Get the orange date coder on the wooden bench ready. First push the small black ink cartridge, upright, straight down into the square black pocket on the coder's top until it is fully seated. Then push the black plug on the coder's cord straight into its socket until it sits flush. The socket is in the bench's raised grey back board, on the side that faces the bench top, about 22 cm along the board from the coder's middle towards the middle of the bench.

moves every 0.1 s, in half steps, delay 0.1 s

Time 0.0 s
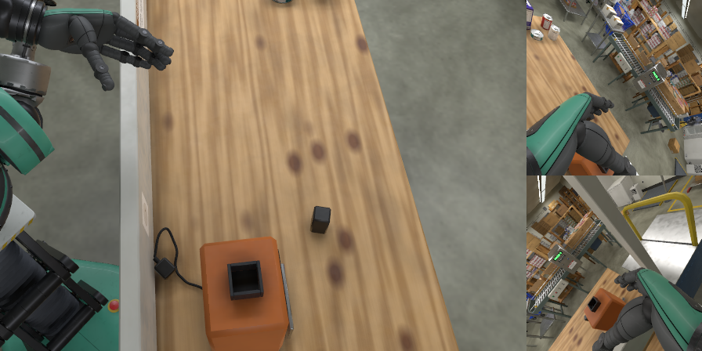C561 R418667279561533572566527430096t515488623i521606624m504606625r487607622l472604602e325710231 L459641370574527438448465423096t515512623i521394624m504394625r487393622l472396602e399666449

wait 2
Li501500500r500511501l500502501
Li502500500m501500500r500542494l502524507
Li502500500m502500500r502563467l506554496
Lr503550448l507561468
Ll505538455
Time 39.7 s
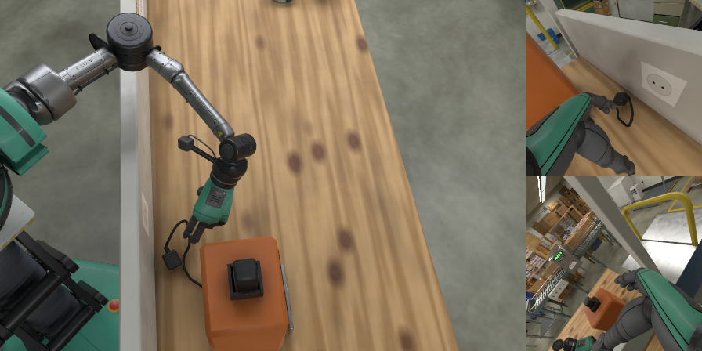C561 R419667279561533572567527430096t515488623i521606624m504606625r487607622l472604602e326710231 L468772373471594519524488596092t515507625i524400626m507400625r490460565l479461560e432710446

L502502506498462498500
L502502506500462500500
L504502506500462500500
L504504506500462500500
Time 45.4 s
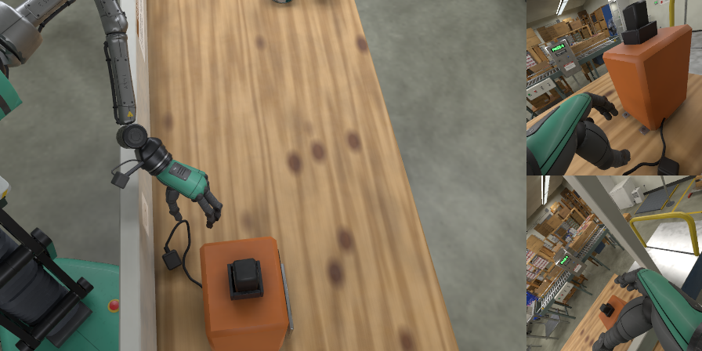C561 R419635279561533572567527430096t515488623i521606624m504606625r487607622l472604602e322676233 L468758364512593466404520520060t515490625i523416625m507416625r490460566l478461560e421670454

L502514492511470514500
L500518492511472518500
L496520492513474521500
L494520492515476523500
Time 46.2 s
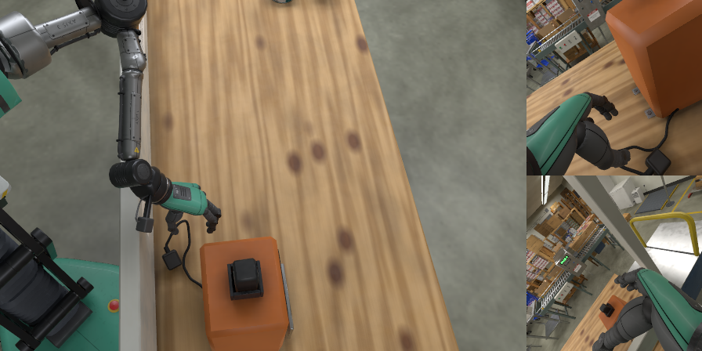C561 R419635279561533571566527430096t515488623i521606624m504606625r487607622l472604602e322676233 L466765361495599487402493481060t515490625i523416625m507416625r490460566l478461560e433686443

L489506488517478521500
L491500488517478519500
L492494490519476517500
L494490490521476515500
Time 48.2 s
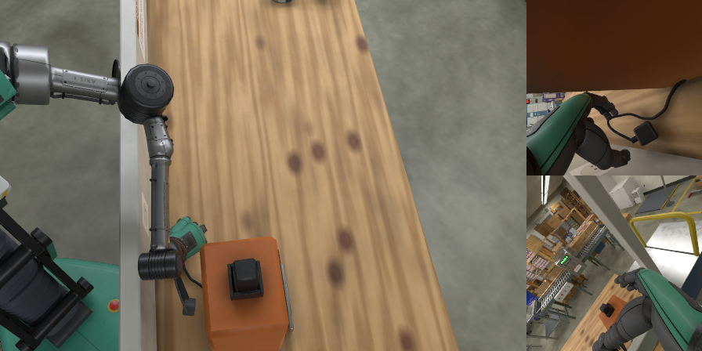C561 R419635279561533572566527430096t515488623i521606624m504606625r487607622l472604602e322676233 L458772354453582533423480439060t515490625i523416625m507416625r490460566l478461560e446703405

L493526488519500513500e505496438
L494528490518500511500e500500444
L494530494512500508500e498504454
L496530496508500506500e497502464
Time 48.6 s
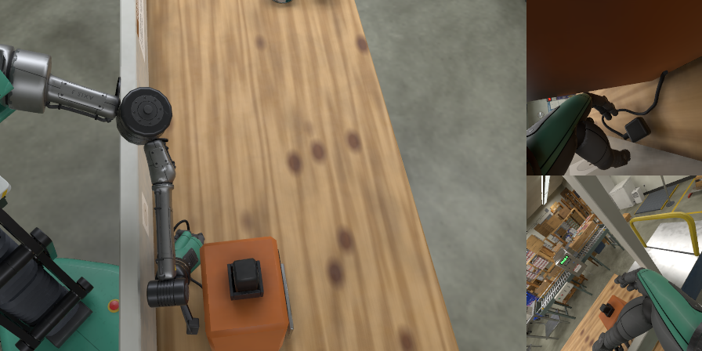C561 R419635279561533571566527430096t515488623i521606624m504606625r487607622l472604602e322676233 L456778352445571544425482436060t515490625i523416625m507416625r490460566l478461560e447702391

L498528498e497502474
L498526498502500500500e497504482
L500522500e497504488
L500520500e498500488
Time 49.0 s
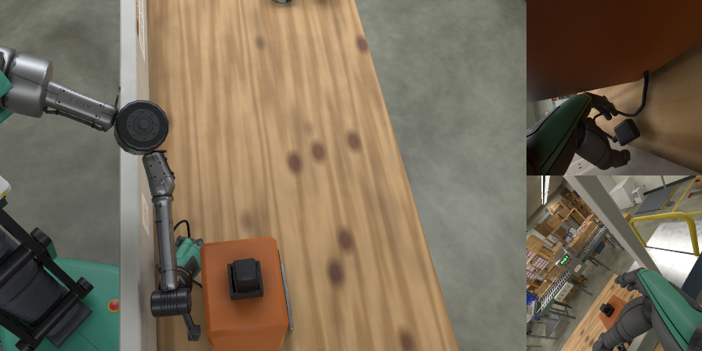C561 R419635279561533572566527430096t515488623i521606624m504606625r487607622l472604602e322676233 L455784351444569546426483435060t515490625i523416625m507416625r490460566l478461560e446703385

L500510500
L500504500
hold
hold
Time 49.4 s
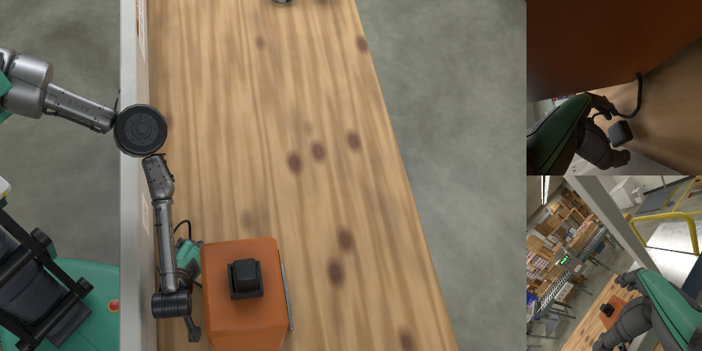C561 R419635279561533572567527430096t515488623i521606624m504606625r487607622l472604602e322676233 L455786351444569546426483435060t515490625i523416625m507416625r490460566l478461560e446703383

hold
Lt500497499i500503500m500503500
Lt500495499i500506500m500505500
Lt500495500
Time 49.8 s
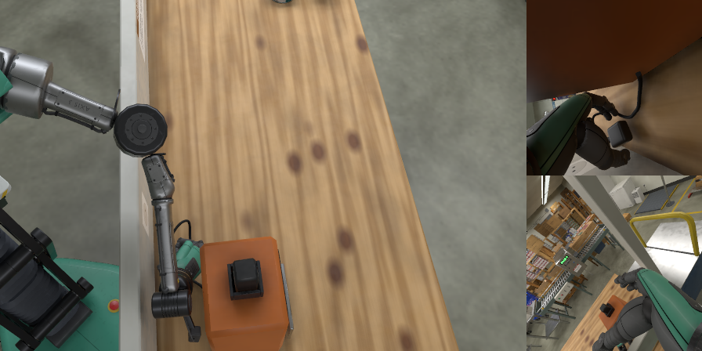C561 R419635279561533572567527430096t515488623i521606624m504606625r487607622l472604602e322676233 L455786351444569546426483435058t515490624i523416625m507416625r490460566l478461560e446703383

Lt500495500i500505500m500505500
Lt500496500i500504500m500505500
Lt500496500i500504500m500505500
Lt500496500i500504500m500505500
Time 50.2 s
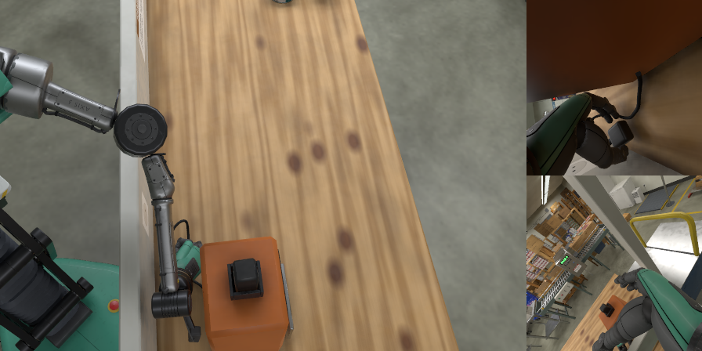C561 R419635279561533572567527430096t515488623i521606624m504606625r487607622l472604602e322676233 L455786351444569546426483435046t515484624i523423625m506423625r490460566l478461560e446703384

Li500504500m500505500
Lt500496500i500504500m500505500
Li500504500m500505500
Lt500500501i500504500m500505500
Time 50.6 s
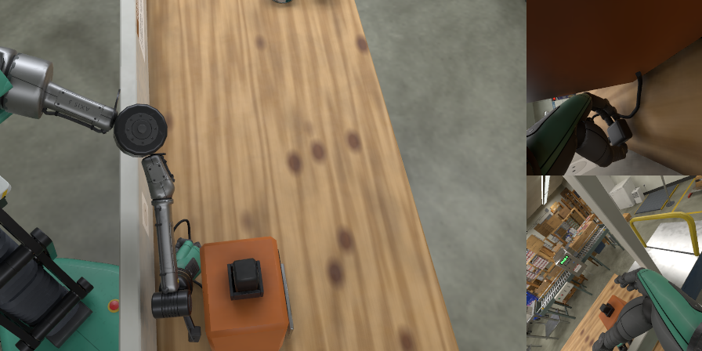C561 R419635279561533572567527430096t515488623i521606624m504606625r487607622l472604602e322676233 L455786351444569546426483435036t515480624i523429625m506429625r490460566l478461560e446703384

Lt500501500i500504500m500499500
Li500504500
Lt500491499i500501500m500504499r500500499
Lt501477495i499507498m499511497r500500497l501500498
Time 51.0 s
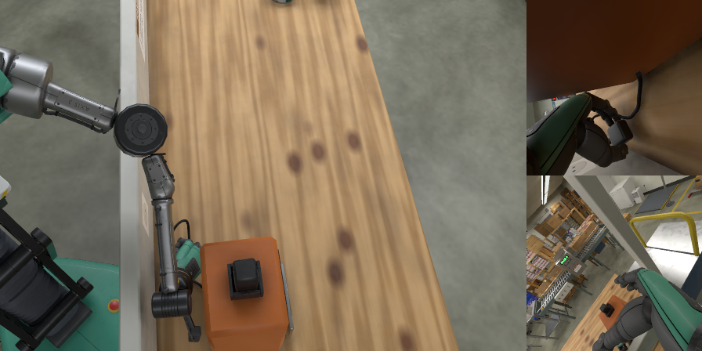C561 R419635279561533572567527430096t515488623i521606624m504606625r487607622l472604602e322676233 L455786351444569546426483435036t515482624i523432625m507430625r490460566l478461560e446703384

Lt503465489i498514495m499517494
Lt504463487i498518494m499518493r500500497l501500497
Li498519494m499519492r500500497
Ll501500497
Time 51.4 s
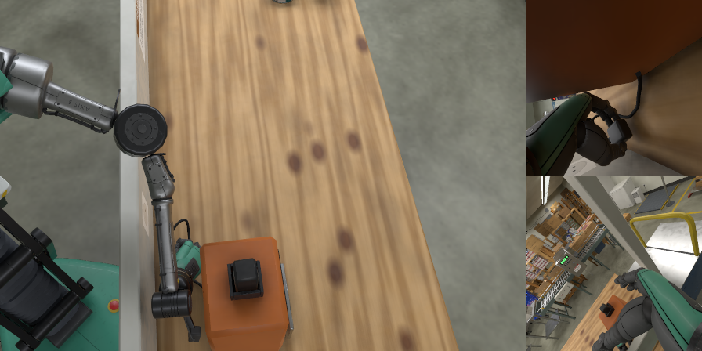C561 R419635279561533572567527430096t515488623i521606624m504606625r487607622l472604602e322676233 L455786351444569546426483435030t515477624i523432625m506432625r491460563l479461557e446703384

Lr500500497
Ll500500498
L500496500r499500497l500500498
L500478500e508482502
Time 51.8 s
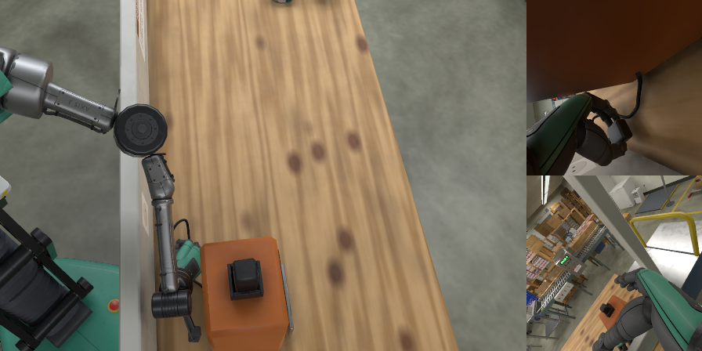C561 R419635279561533572567527430096t515488623i521606624m504606625r487607622l472604602e322676233 L455786351444569546426483435030t515478624i523432625m505432625r491460560l479461554e446703384

L500460502498500500500r500499498l500499498
L498452508492502504500
L497454514484506505500
L497464522476512507500r499499499l500499499
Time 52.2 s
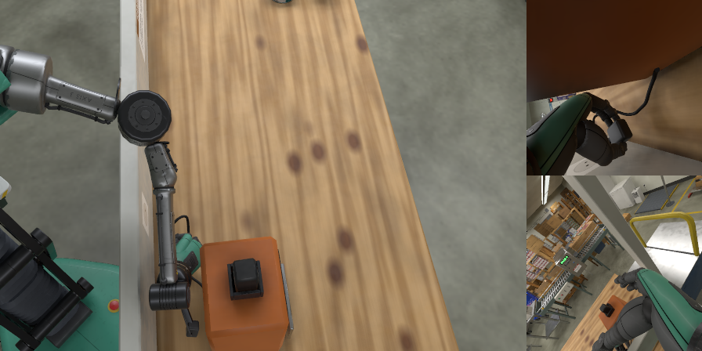C561 R419635279561533572567527430096t515488623i521606624m504606625r487607622l472604602e322676233 L455778352444570544425479437030t515478624i523432625m505432625r491459558l479460552e448698387

L497476528472514509500
L497482528468514511500
L497484528468516511500t503464487r500499499l500499499
L497486526468518511500
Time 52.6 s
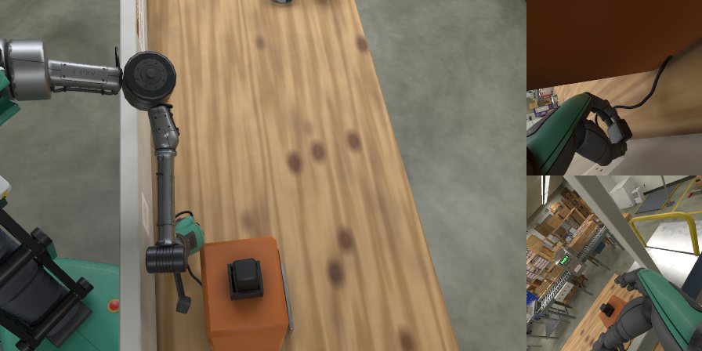C561 R419635279561533572567527430096t515488623i521606624m504606625r487607622l472604602e322676233 L455773357443575533421462452030t515478624i523432625m505432625r490459557l478459551e450692404

L497488524468518511500
L497490522470518511500
L499490518471520513500
L499492514471522513500
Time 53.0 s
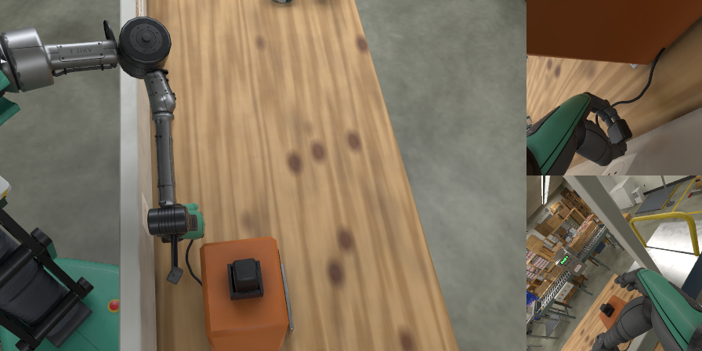C561 R419635279561533572567527430096t515488623i521606624m504606625r487607622l472604602e322676233 L454771361441577524419447475030t515477624i523432625m505432625r490458556l478458551e446688421

L500494510471524513500
L500494508474524511500
L500496506476524511500
L500496506475524513500
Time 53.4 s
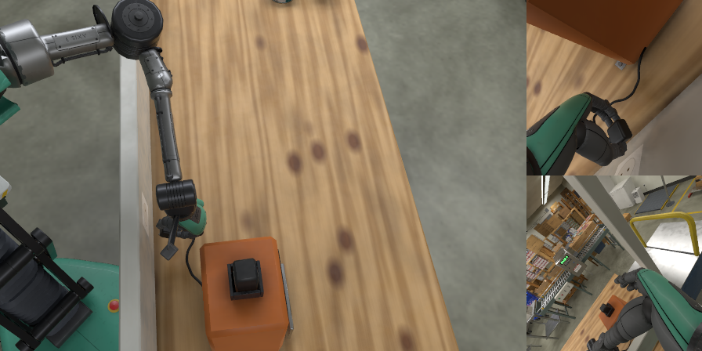C561 R419635279561533572567527430096t515488623i521606624m504606625r487607622l472604602e322676233 L454770363438576519422437501030t515477624i523432625m505432625r490458556l478458551e442685431

L500496506473524513500
L500496504474526511500
L500498504474526511500
L500498506473524513500
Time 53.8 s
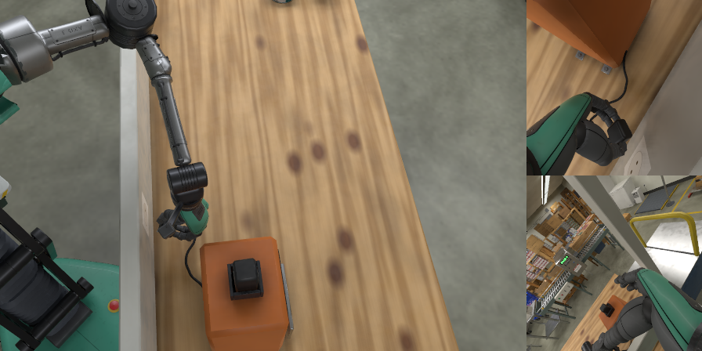C561 R419635279561533572567527430096t515488623i521606624m504606625r487607622l472604602e322676233 L454769364435574517431433528030t515477624i523432625m505432625r490458556l478458551e438684436

L500496506473524513500
L500494506471524513500
L500496506471522515500
L502496506471522515500
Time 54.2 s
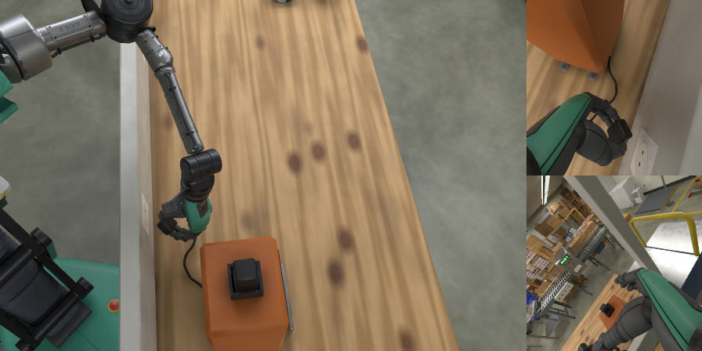C561 R419635279561533572567527430096t515488623i521606624m504606625r487607622l472604602e322676233 L454769366430570514445435553030t515477624i523432625m505432625r490458556l478458551e436683439

L500496506471522515500
L500496506471520515500t502465487r500499500
L500496506471520515500
L502496508469518517500
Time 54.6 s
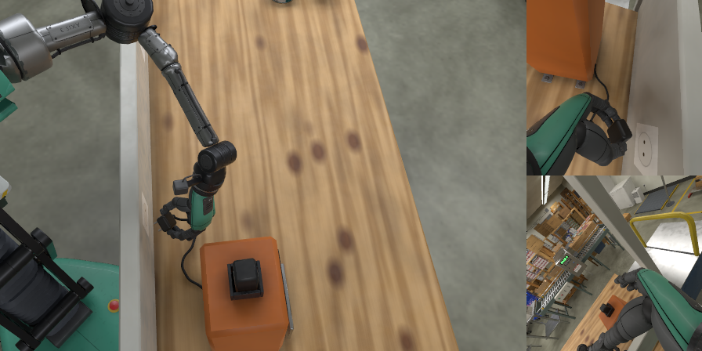C561 R419635279561533572566527430096t515488623i521606624m504606625r487607622l472604602e322676233 L454768367425565511462443573030t515477624i523432625m505432625r490458556l478458551e436684440

L502498508469518517500
L500498506469518519500e513514479
L500496506471516519500
L502496506471514519500
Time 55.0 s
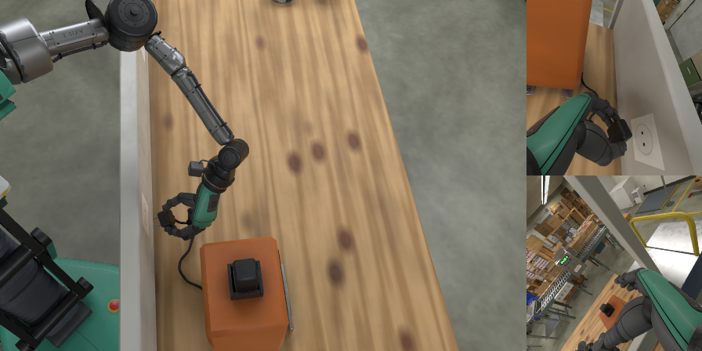C561 R419634279561533571566527430096t515488623i521606624m504606625r487607622l472604602e322676233 L453767368418556508480458588030t515477624i523432625m505432625r490457556l478458551e437687437

L500498508469514519500
L500498508469514521500
L500498508471514521500
L502498508473512519500
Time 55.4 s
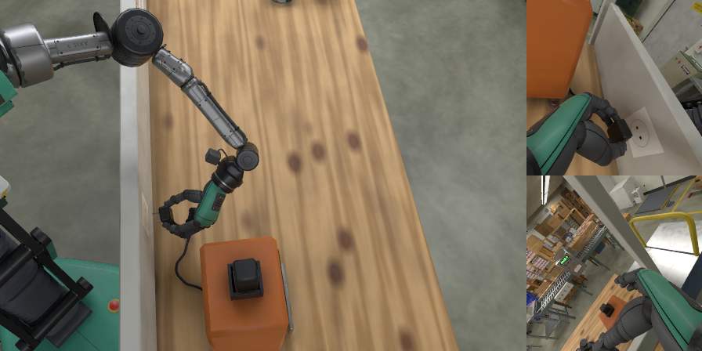C561 R419635279561533571566527430096t515488623i521606624m504606625r487607622l472604602e322676233 L453766370412547506492474596030t515477624i523432625m505432625r490457556l478458551e440693431

L502498506477510517500
L500498504483508513500
L498498502488506509500
hold
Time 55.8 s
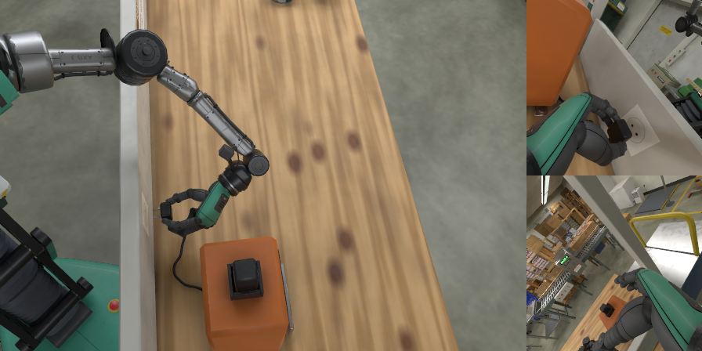C561 R419635279561533571566527430096t515488623i521606624m504606625r487607622l472604602e322676233 L453766371407536505502490599030t515477624i523432625m505432625r490457556l478458551e441699424

hold
hold
L498500500498500500500
L494502500498500498500
L490502498498500496500e491502516
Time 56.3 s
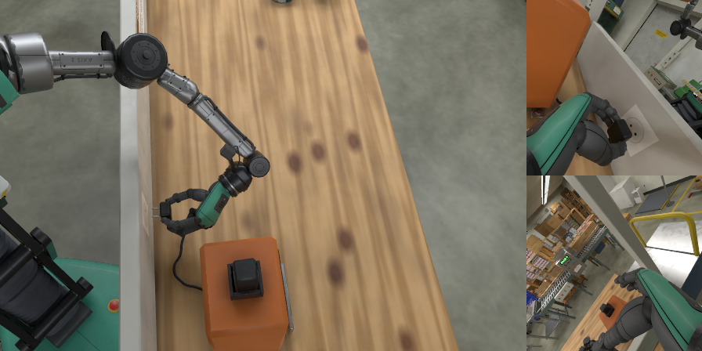C561 R419635279561533572567527430096t515488623i521606624m504606625r487607622l472604602e322676233 L453766371406535505503494600030t515477624i523432625m505432625r490457556l478458551e441700423

L488502498498500496500e489504518
L488502500498500496500
L488500498
L488498498
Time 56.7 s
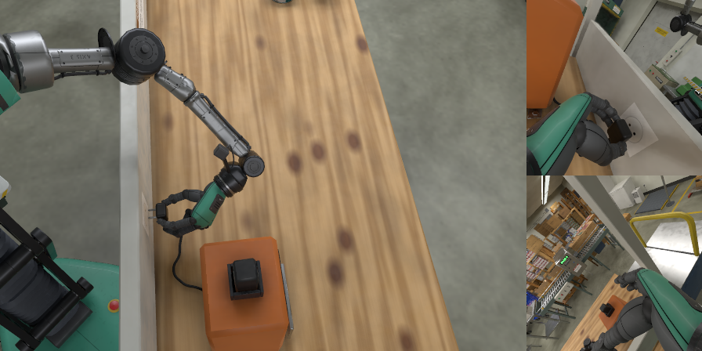C561 R419635279561533572567527430096t515488623i521606624m504606625r487607622l472604602e322676233 L450766371407538505503494600030t515477624i523432625m505432625r490457556l478458551e440701426

L488498498498500500500
L490500498
L488500498
L490500500
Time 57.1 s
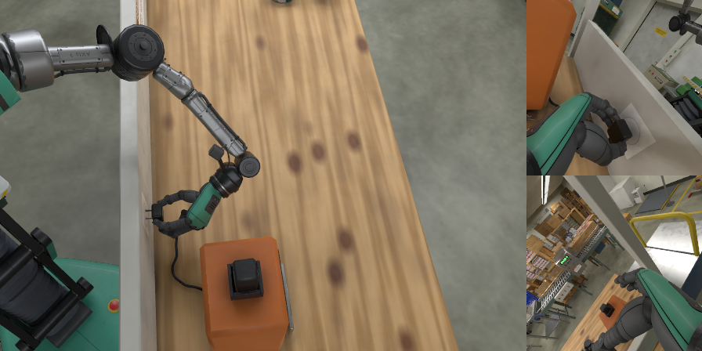C561 R419635279561533572567527430096t515488623i521606624m504606625r487607622l472604602e322676233 L448766370408538505503495600030t514477624i523432625m505432625r490457556l478458551e439700428

hold
hold
hold
L490500500t503460483i498522492m500522490
L486500499t504454479i498525491m500525488
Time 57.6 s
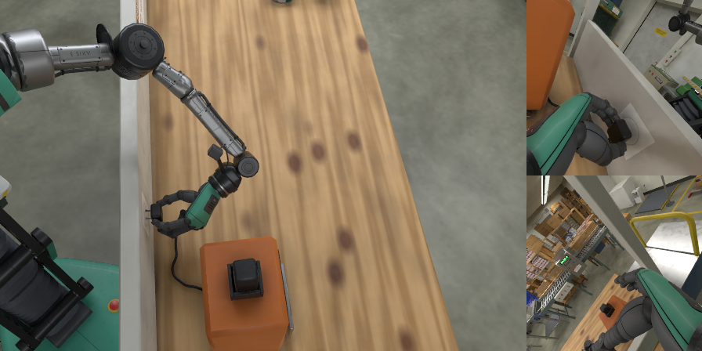C561 R419635279561533572566527430096t515488623i521606624m504606625r487607622l472604602e322676233 L448766370408538505503495600030t514477624i523432625m505432625r490457556l478458551e439700429

L482502497500500500500t505453478
L478502497i497525490
L474500499t505453477
L472500499
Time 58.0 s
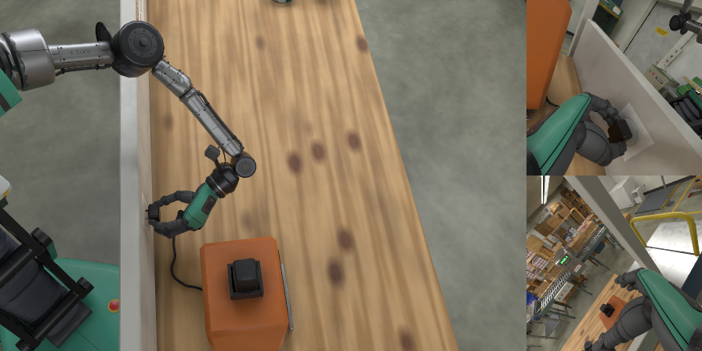C561 R419635279561533572566527430096t515488623i521606624m504606625r487607622l472604602e322676233 L446766370408538504502495600030t515477624i524433625m508433625r490457556l478458551e438699430

L470500497
L464502497t507451476i498523491m497524489
L460502496
L458502496
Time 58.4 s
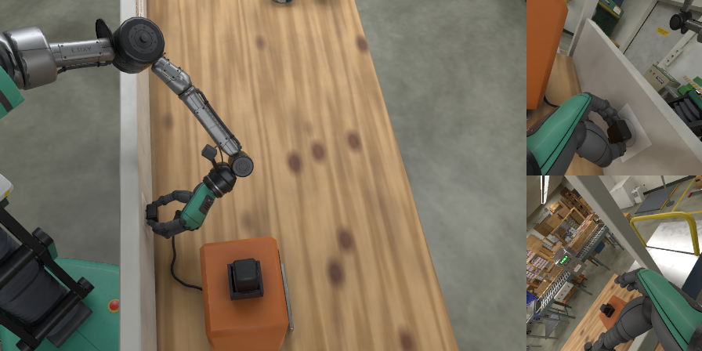C561 R420635279561534572566527430096t515488623i521606624m504606625r487607622l472604602e322676233 L445766370408538504502495600030t514478624i523433624m508433625r490457556l478458551e438698432

hold
L462502496
L470502499
L480502499
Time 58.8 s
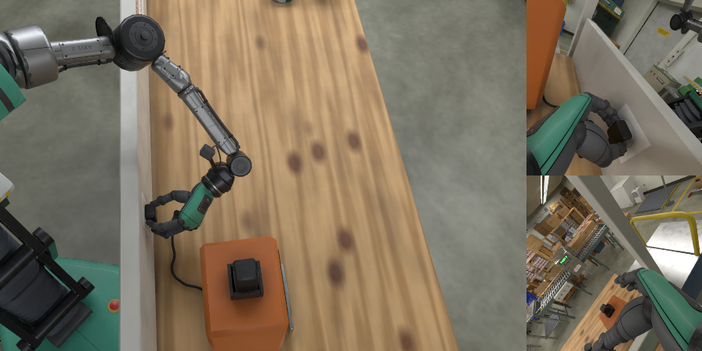C561 R421635280561534572566527430096t515488623i521606624m504606625r487607622l472604602e322676233 L444766369408539503501495600030t514479624i523434624m507434624r490457556l478458551e437697433

L492502502
L502500502
L502500502
hold
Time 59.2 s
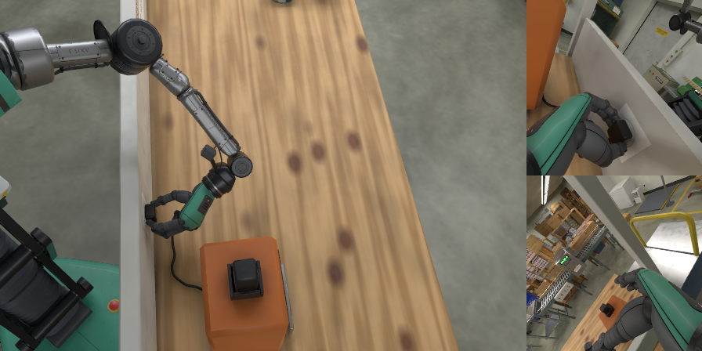C561 R418635279561533572566527430096t515488623i521606624m504606625r487607622l472604602e322676233 L445766370408538504502495600030t515478624i523433624m507433625r490457556l478458551e438699431

hold
hold
L504500502t504461485i498518494m499518492
Lt501486497i499506499m499507498
